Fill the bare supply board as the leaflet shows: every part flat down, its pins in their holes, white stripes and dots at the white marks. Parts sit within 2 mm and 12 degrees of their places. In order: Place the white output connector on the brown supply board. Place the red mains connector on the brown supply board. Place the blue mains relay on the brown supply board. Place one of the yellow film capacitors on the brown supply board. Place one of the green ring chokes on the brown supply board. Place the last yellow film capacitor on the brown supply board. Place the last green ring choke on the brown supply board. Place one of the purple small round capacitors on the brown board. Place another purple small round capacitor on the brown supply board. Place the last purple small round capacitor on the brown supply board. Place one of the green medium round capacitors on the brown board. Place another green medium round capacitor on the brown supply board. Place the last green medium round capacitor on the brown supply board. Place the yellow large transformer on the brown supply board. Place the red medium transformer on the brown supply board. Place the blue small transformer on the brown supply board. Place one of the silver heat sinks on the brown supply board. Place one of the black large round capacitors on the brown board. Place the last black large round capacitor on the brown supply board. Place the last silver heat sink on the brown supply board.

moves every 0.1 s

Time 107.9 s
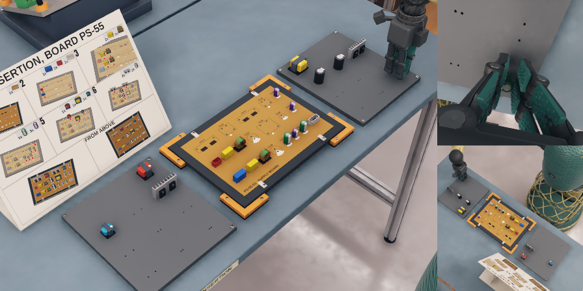C546 R613765570500600499571500571015e727703533

R498488499500499500500
R492483495500495500500
R483482490500490500500e488488503
R470486484500483500500e478485507
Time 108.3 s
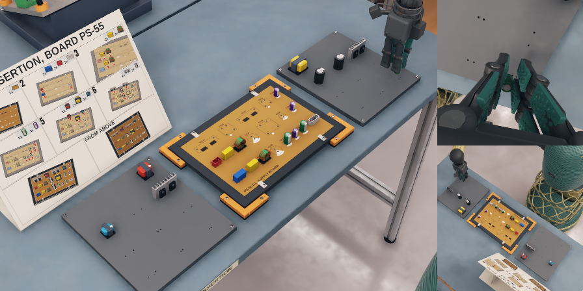C546 R608758567500600500562500578015e724699534

R459491478500477500500e468482510
R451494473500472500500e461479511
R447494470500469500500e455479511
R444495469500468501500e452481511
